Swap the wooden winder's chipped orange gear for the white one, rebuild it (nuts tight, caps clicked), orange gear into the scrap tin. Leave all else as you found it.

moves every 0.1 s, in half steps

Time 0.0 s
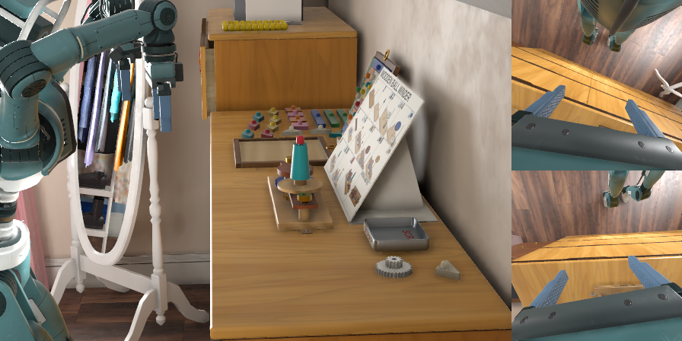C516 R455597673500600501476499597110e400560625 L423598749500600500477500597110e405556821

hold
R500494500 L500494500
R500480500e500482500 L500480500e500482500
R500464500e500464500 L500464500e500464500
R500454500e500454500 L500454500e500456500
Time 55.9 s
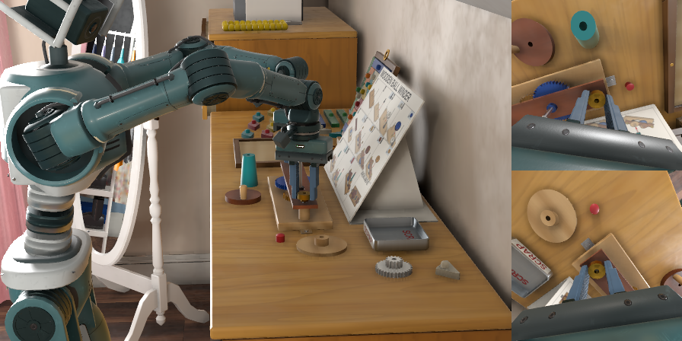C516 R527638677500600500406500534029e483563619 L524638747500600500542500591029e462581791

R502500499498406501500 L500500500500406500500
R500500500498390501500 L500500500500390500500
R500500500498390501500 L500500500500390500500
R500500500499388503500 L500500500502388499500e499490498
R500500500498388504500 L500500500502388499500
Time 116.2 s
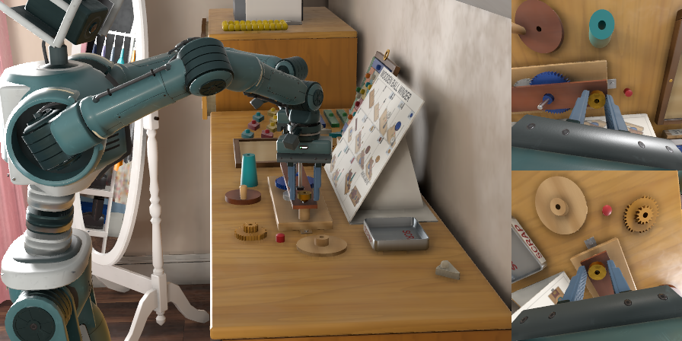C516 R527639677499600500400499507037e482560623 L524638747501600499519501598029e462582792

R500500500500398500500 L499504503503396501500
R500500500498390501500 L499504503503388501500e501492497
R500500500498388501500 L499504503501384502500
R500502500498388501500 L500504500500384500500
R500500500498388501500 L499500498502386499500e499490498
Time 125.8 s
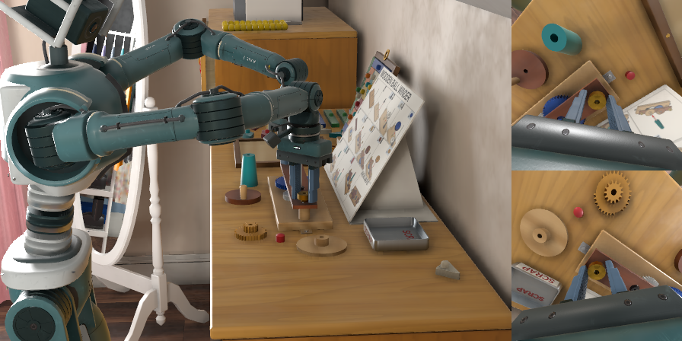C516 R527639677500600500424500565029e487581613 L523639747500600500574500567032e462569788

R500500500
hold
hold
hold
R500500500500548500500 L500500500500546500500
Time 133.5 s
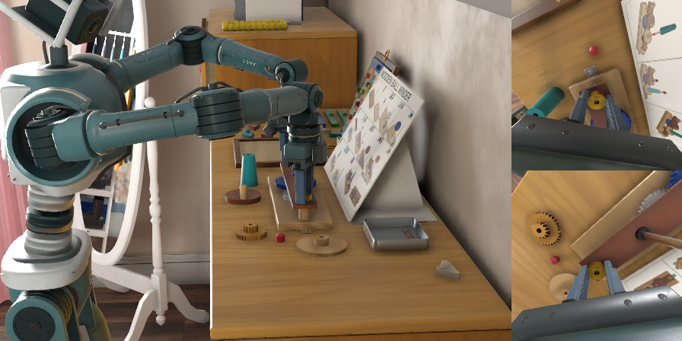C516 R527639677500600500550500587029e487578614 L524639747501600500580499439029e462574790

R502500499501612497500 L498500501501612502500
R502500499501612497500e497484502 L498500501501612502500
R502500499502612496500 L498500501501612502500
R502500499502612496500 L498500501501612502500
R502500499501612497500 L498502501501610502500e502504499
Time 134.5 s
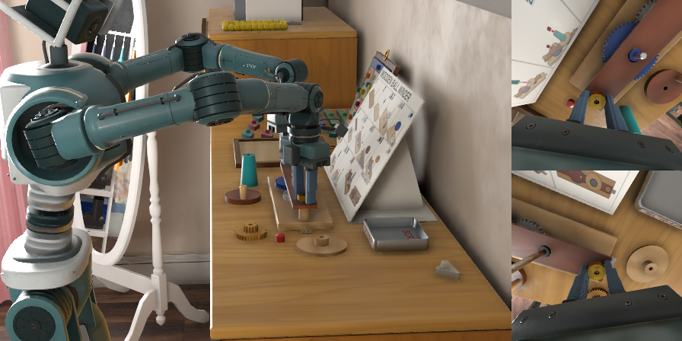C516 R527640677499600501550501413028e485572616 L524639747501600499407500462029e462579791

R501500497499610498500 L498502504503610501500
R501500497499612498500e494478509 L498502504503612501500
R501500497498612497500 L499502503501612502500
R501500497498612497500 L499502503501610502500e500502500
R501500497499612498500 L499502503501610502500
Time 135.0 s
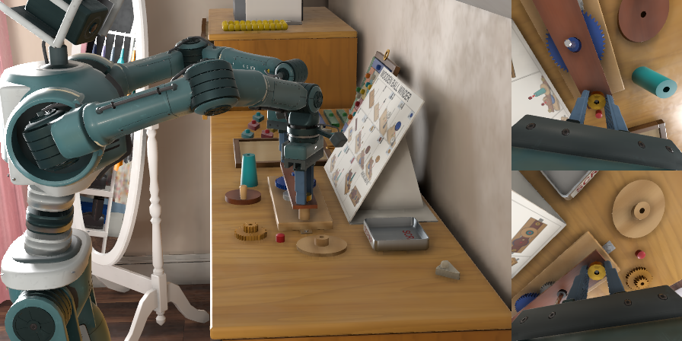C516 R527640677500600500450500413028e484567618 L524639747501600499421501561029e462581791

R501500497499610498500 L499502503501610502500
R501500497501610497500 L499502503501610502500
R501500497501612497500 L499502503501610502500
R501500497501612497500 L499502503503612501500e500502500
R502500499501596497510 L499502503503596501510
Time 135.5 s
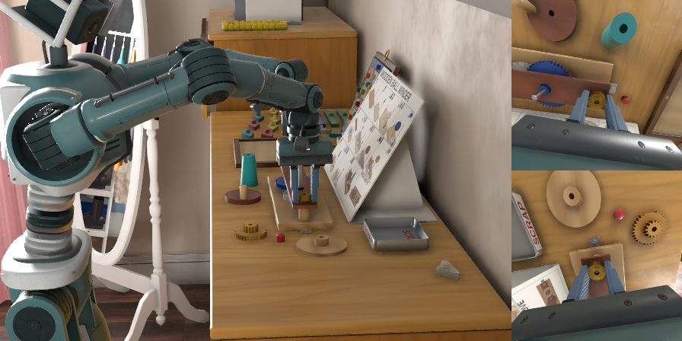C516 R527640677500600500400500500028e483563620 L524639747501600499513501599029e462583792

R502500499500518500509 L499502503503518501508
R500500500498436501500 L500500500503436501500
R500500500498396501500 L502500499500396500500e501490497
R498500501499388503500 L501500497499388498500
R500500500499388503500 L500498500502388499500
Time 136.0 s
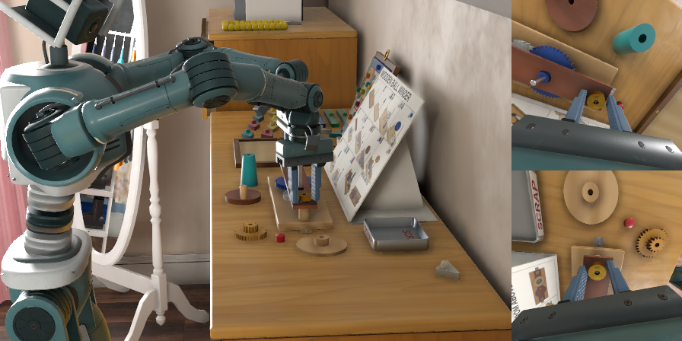C516 R527640677500600500406500465037e484565619 L524640747500600500477500597037e462582791

R500502500501388502500 L500500500502388499500
R500500500500388500500e503512489 L500500500499390498500
R500500500498388501500 L500500500499388498500
R498500501498390501500 L500500500500388500500e499490498
R498502501499390503500 L500500500500390500500
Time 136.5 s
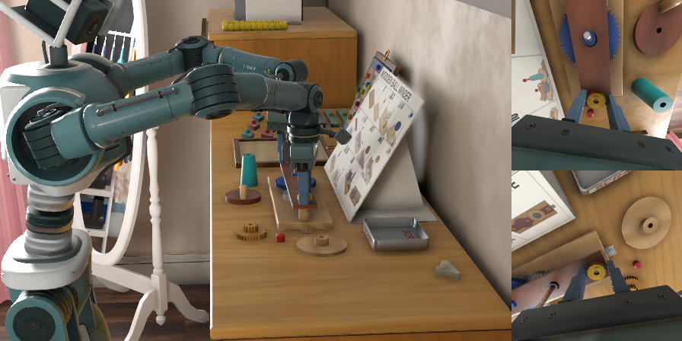C516 R527640677500600500484500401037e485570617 L524639747500600500404500528037e462581791

R500500500499388503500 L500498500502390499500
R500500500499388503500 L500500500502388499500
R500500500500388500500 L500500500499388498500e499488498
R500500500500390500500 L500500500499390498500
R500500500498390501500 L499498498500390500500
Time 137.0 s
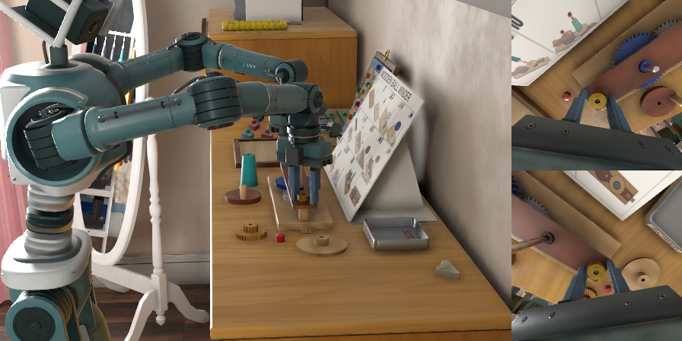C516 R527640677500600500584500446037e486574615 L524639747500600500435500424037e462578791

R500500500499390503500e502508499 L499500498500390500500
R501502502499390503500 L502500499502390499500
R500502500498390501500 L500500500502390499500
R500500500498390501500 L500500500500390500500e498486497
R500498500499388503500 L500500500499388498500
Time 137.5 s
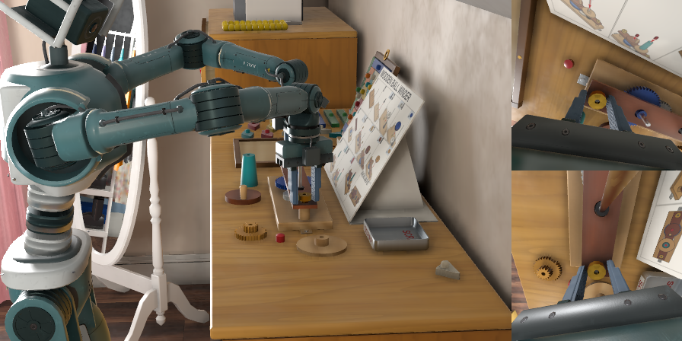C516 R527640677500600500593500536037e486577614 L523639747500600500523500403037e462576790

R500500500499388503500 L500500500502388499500
R500502500499390503500 L500500500500390500500
R500500500498390501500e501506497 L500500500500390500500
R500500500500388500500 L500500500500388500500
R498500501499388503500 L500500500502388499500
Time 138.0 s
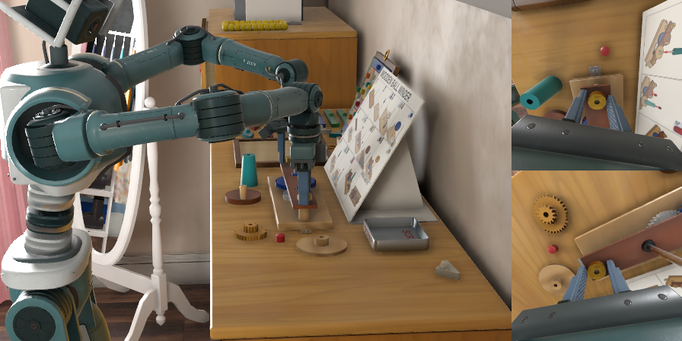C516 R527640677500600500505500600037e487580613 L524639747500600500598500482037e462574789

R500502500499390503500 L500500500502390499500e499484494
R501500502498390501500 L502500499499390498500
R500500500498396501500 L500500500500396500500
R498500501500436500500 L499500498500436500500
R500500500500478500500 L500500500500478500500
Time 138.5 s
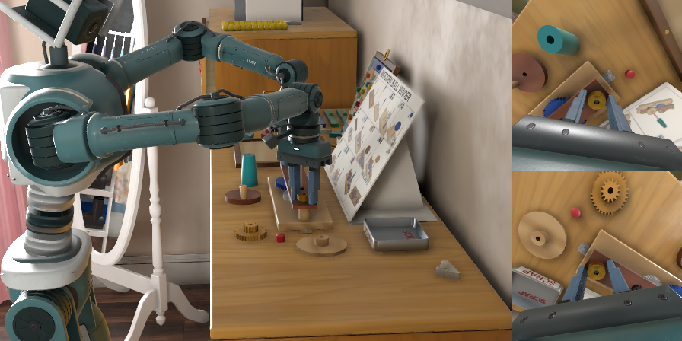C516 R527640677500600500425500566037e487582613 L524639747500600500575500566037e462571788

hold
R500500500500500500463 L501500502500500500463
L500500500
hold
hold
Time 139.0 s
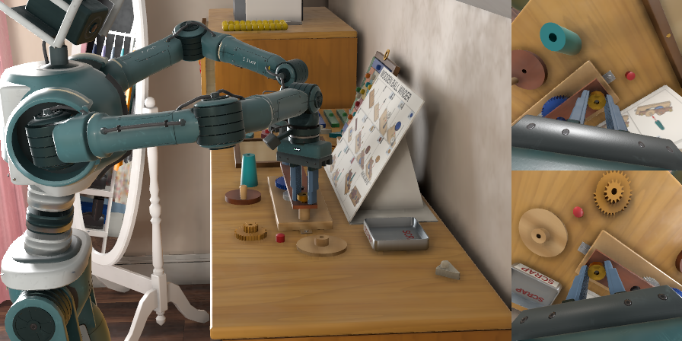C516 R527640677500600500424500565029e487582613 L524639747500600500574500567028e462571788

hold
hold
R500500500500542500500e499492503 L500500500500542500500
R500500500500584500500 L500500500500584500500
R500500500502598499500 L500500500500598500500
R500500500501598497500 L500500500500598500500
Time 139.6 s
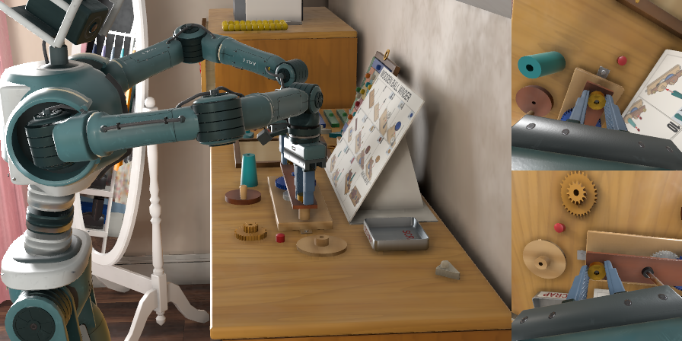C516 R527640677500600500472500596029e487581614 L524639747500600500599500514028e462572789

R500500500501598497500e498488501 L500500500500598500500
R500500500501598497500 L500500500501598502500
R500500500501598497500 L498500501501598502500
R500500500502598499500 L498500501499598503500e500504500
R500500500502600499500 L498500501499598503500
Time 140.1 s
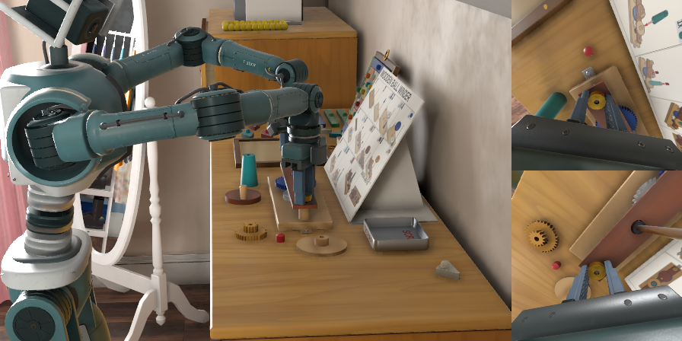C516 R527640677500600500553500585029e487579614 L524639747500600500577500436028e462575790

R500500500501598497500e497488499 L498500501501598502500
R500500500501598497500 L498500501501600502500
R500500500501598497500 L498500501501598502500
R500500500501600497500 L498500501500600500500
R502500499501600497500e496484500 L498500501500598500500
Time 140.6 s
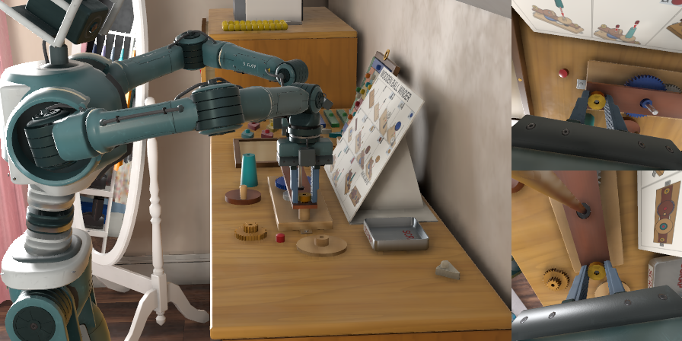C516 R527640677499600500600501499029e487577615 L524640747500600500486500401028e462577790

R502500499501600497500 L498500501501598502500
R502500499500596496500 L498500501501596502500
R502500499500580496500 L498500501501580502500
R502500499501564497500 L498500501500562500500
R502500499501554497500 L498500501500554500500
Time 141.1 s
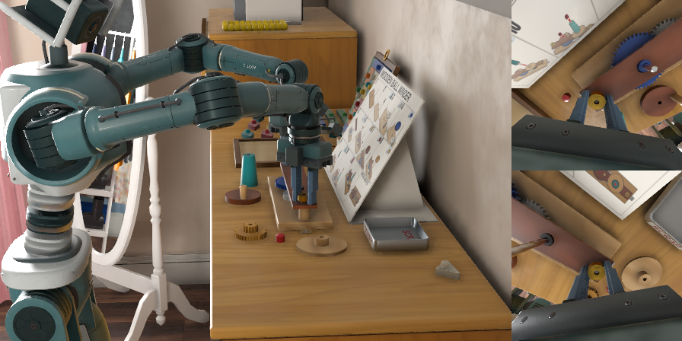C516 R527640677499600500573501431027e486574615 L524640747501600500422500437028e462579791

R502500499499552498500 L498500501501554502500
R502498499499552498500 L499500503501552502500e498500501
R502498499501554497500 L499500503501552502500
R502498499501556497500 L498500504501552502500
R502498499499554498500e496486505 L498500501500552500500
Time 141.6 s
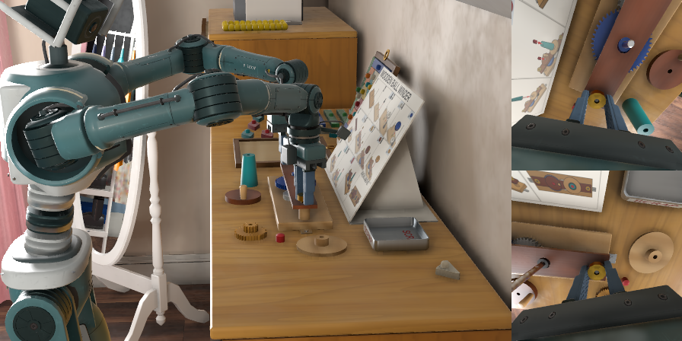C516 R527640677500600500534500406029e486572615 L524640747500600500402500479029e462580791

R502500499499534498500 L500500500500534500500
R499500498500514500500
R499500498
hold
L499500498498506501500
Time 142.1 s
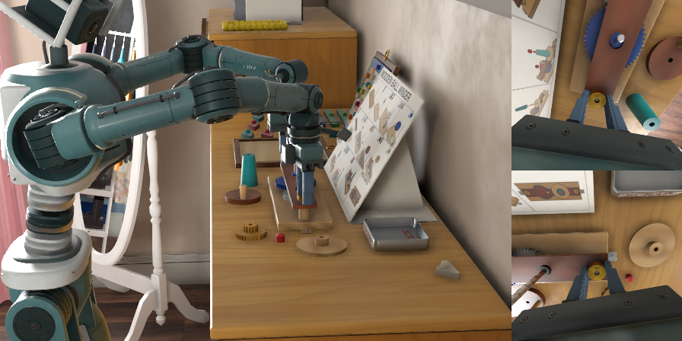C516 R527640677500600500525500403029e485571616 L524640747500600500401500489029e462580791

L499500498498524501500
L499500498500538500500
L499500498500528500500
hold
hold
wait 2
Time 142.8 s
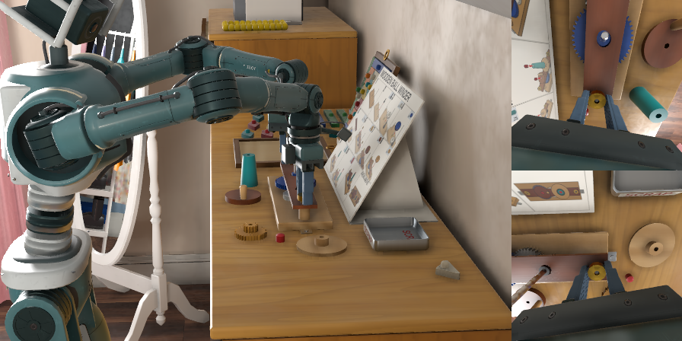C516 R527640677500600500525500403029e485571616 L524640747500600500400500508028e462581791

L497500499501522502500
L497500499501540502500e502494496
L499500498500530500500
hold
hold
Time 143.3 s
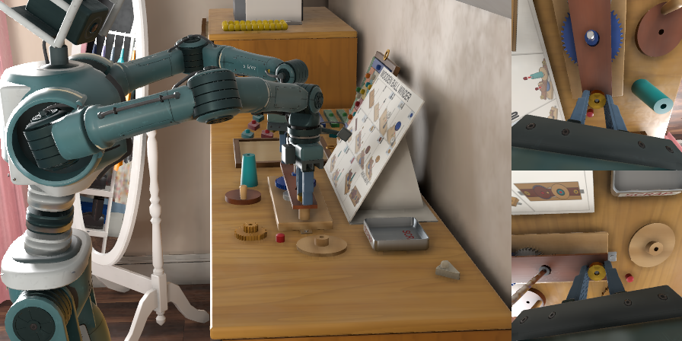C516 R527640677500600500525500403029e485571616 L524640747500600500403500526027e462580791

R499500498500502500515 L497500499500504500517
hold
hold
hold
hold
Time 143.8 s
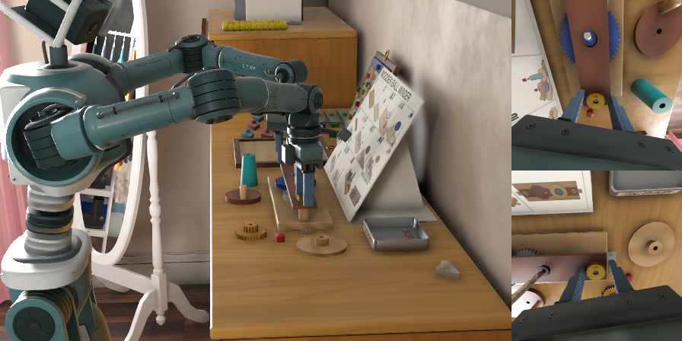C516 R527640677500600500524500403044e485571616 L523640747500600500404500527044e462580791

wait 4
R501498502
hold
hold
hold
R500482500 L500486500
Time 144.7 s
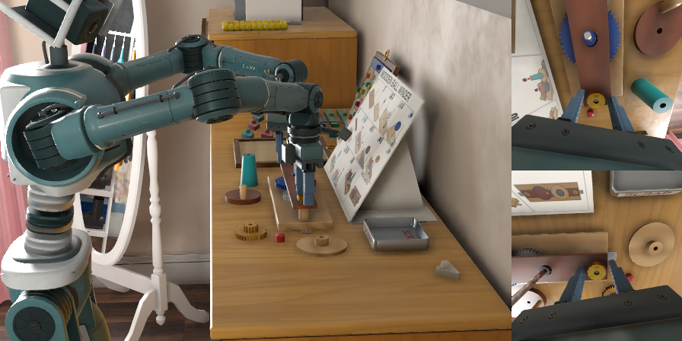C516 R527639677500600500524500403044e485571616 L523639747500600500404500528044e462580791

R499464498498496501500 L500472500
R496454490497472507500 L498460497500506500500
R494454483494446513500 L492458491500514500500
R493464469491428515500 L478460480501526502500
R490478461487418517500 L464468468501538502540
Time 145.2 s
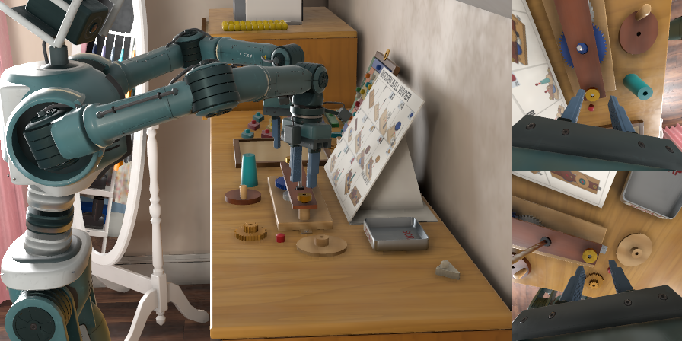C516 R526629672493599493562499422044e484568616 L520629744500600501409500541044e461577791

R492488456484414517500 L449478456500554500540
R494494457483414515500 L440490448498566501540
R495498458481414512500 L439502446498572501540
R496500460479414508500 L441510447498574501538
R499502461479412504500e491482485 L441520447500574500500e505502497
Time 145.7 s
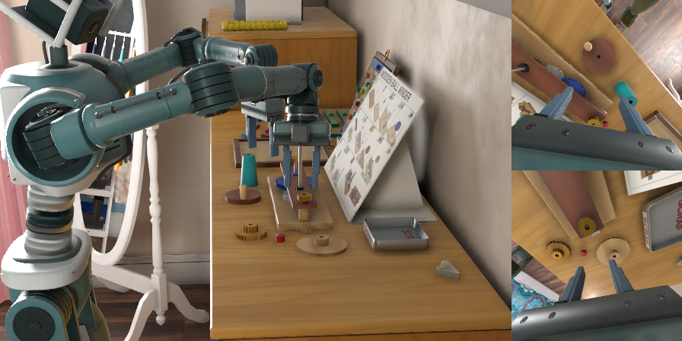C516 R525627661496596473599500484044e484568615 L506628732500600500446500584084e460576792

R502504461479412501500 L442528449501570502500e509504492
R504504465479414496500 L450534458501558502500e511510491
R504508469480414494500 L464540468498542501500
R505510471480414491500 L478538480498528501500
R504512472484414489500 L490526492500516500500
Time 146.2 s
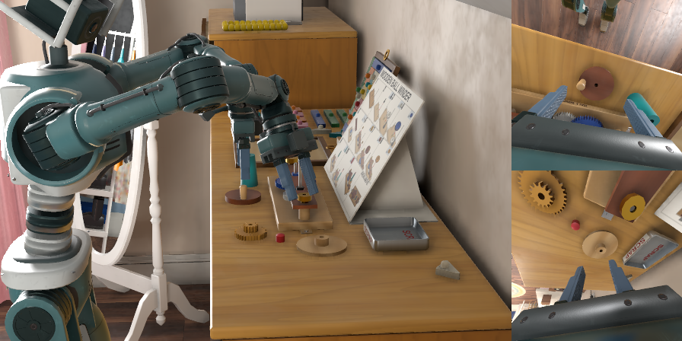C516 R526630651533588466573499568044e480564605 L494638722500600500493500600104e462579790

R505516474485412488500 L496514498
R504522476489416486500
R502528480492420484500
R501530486495426484500
R499528494497444488500e466522441
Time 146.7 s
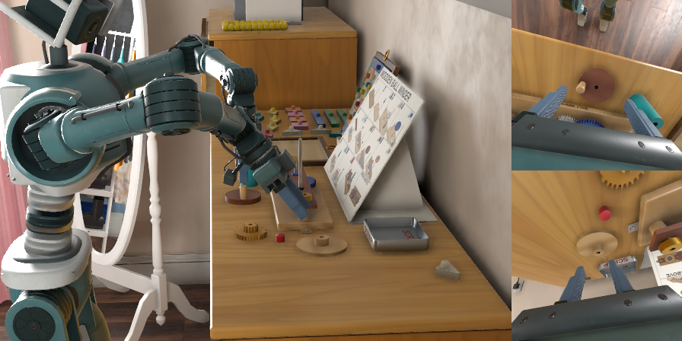C516 R527636646560579493512500599044e471568583 L494639721500600500495500600104e463580790

R500524500499464491500
R501512502500482496500
hold
hold
R500500500
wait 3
R502502499
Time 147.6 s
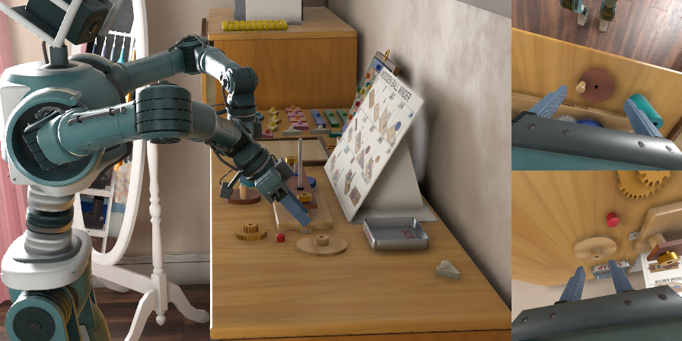C516 R527639646564577503495500600044e468570578 L494639721500600500494500600104e463580790

hold
hold
hold
L500516500
L500534500
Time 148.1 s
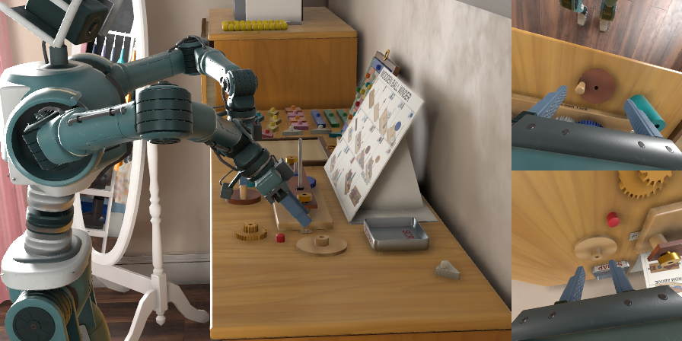C516 R527639646564577503495500600044e468570578 L494641721500600500494500600104e463581790

L499550498
L499556498
L500548500
L500532500
L500516500
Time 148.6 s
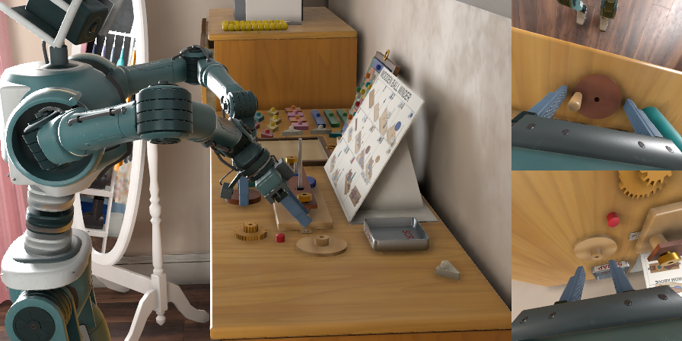C516 R527639646564577503495500600044e468570578 L494653721500600500494500600104e464587790

L500504500
hold
L500500500500500500460
L500500500500502500460
L500500500500502500460
L500500500500500500460
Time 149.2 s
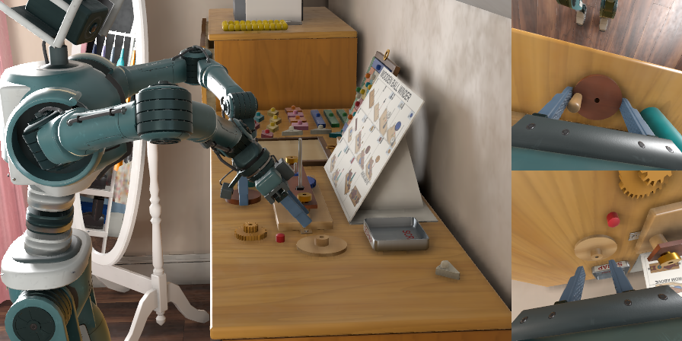C516 R527639646564577503495500600044e468570578 L494653721500600500495500600084e464587790

L500500500500498500460
L500500500500500500490
L500500500500500500490
L500500500500500500490
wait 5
L500480500
L501454502
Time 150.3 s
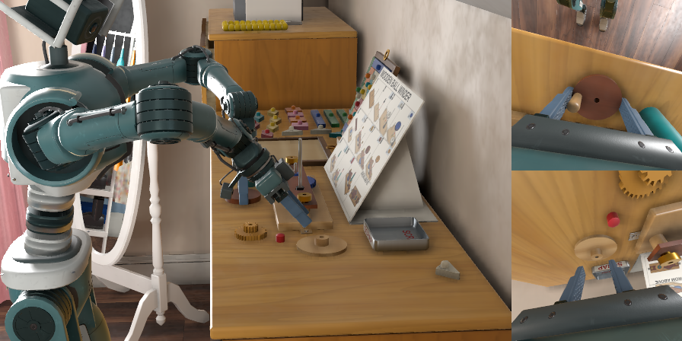C516 R527639646564577503495500600044e468570578 L494652721500600500495500600083e464586790

L513428502e496462498
L528414504e497456495
L554414507e506462482
L575428508e514472473
L592444509
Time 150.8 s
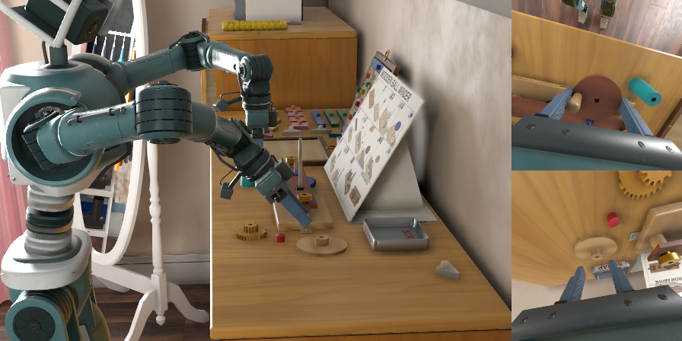C516 R527639646564577503495500600044e468570578 L502633722500600500495500600083e465577787

L597464508500500500500
L584490507500500500500
L564512505
L537526503
L515530502
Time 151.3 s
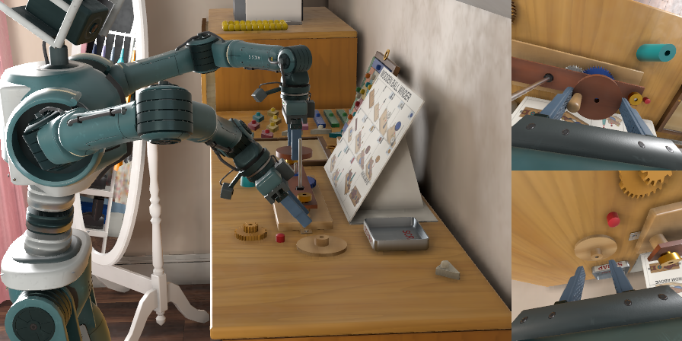C516 R527639646564577503495500600044e468571578 L524628724499600500495500600083e471578778

L503522501
hold
hold
hold
L500508500
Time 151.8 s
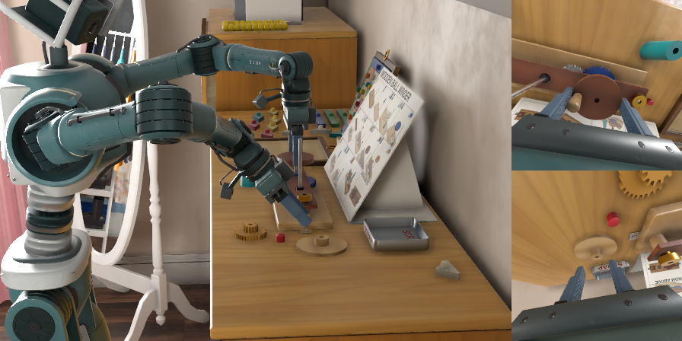C516 R527639646564577503495500600044e468571578 L525631724500600500495500600083e471579778

R502502499 L500518500
R510512501 L500524500
R522526501 L500526500
R532538502 L500526500
R536544501 L500520500
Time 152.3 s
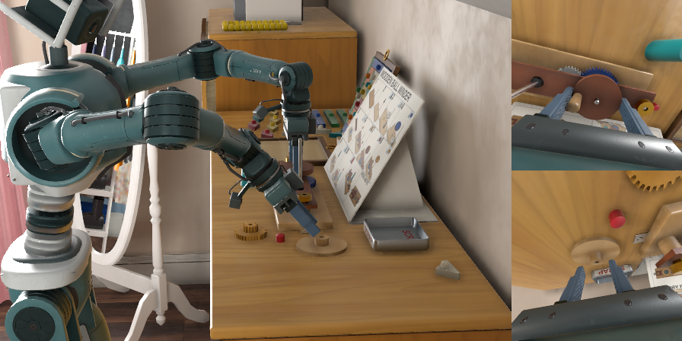C516 R531644646564577503495500600044e470573580 L525637724500600500495500600083e472582778

R532538502 L500510500
R522524501
R510512501
hold
hold
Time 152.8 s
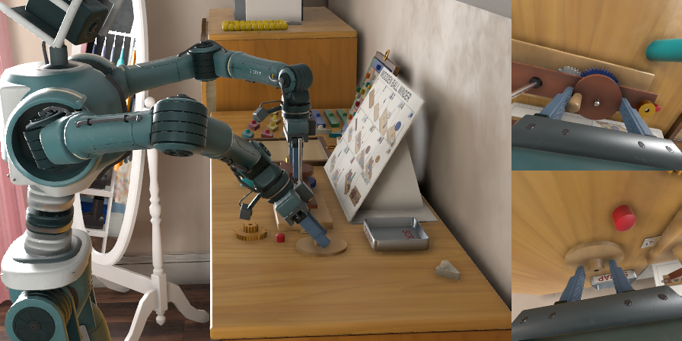C516 R536650647564577503495500600044e473577583 L525638724500600500495500600083e472582778

R500500500500498500460 L500502500500500500521
R502500499500500500460
R499500498500500500460
R500500500500500500466
R500500500
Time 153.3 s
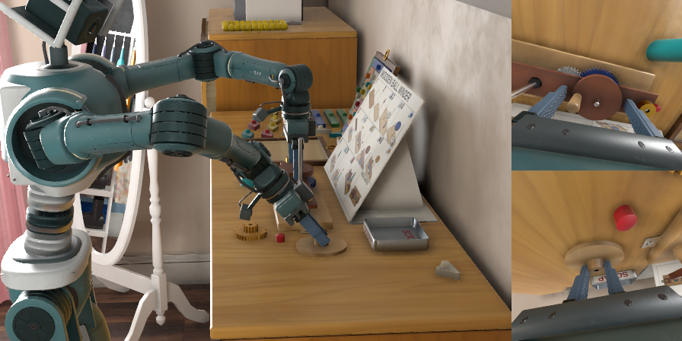C516 R536650646564577503495500600027e473577582 L525638724500600500495500600104e472582778

hold
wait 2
R500480500 L500482500
R501456502 L498462501
R500430507e487460498 L491442508
R498412515e486450504 L479436520
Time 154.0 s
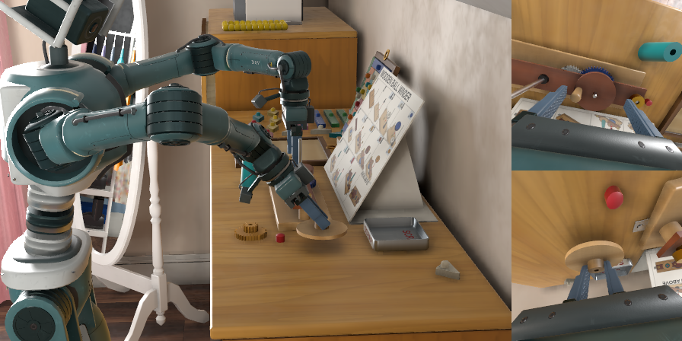C516 R536639647564577503495500600027e471572582 L523629725500600500495500600104e471579779

R496404531e490448514 L459448537
R493404542e495448526 L442466555501500502460
R492408556 L431486566501500502460
R491418569 L427504568500500500460e434502576
R490430579 L431518566500500500468
